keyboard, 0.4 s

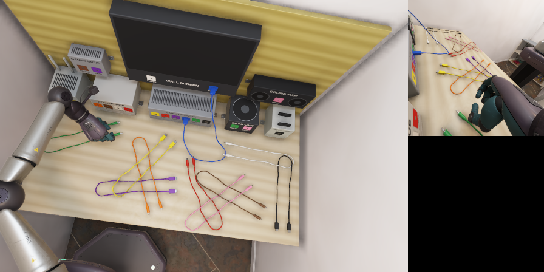R -266 1061 360, 28 94 16, 55 -2 -84, 4, tips 18 33 105, 18 61 107, 6 43 73, -10 40 66, -21 39 59. Base. Camera 1158, 10 94 32, 99 -11 0

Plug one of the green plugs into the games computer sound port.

> a18 f44 w4 k1 e10 j3 z2 thumb 0 -2 1 index 0 1 1 ring 0 0 2
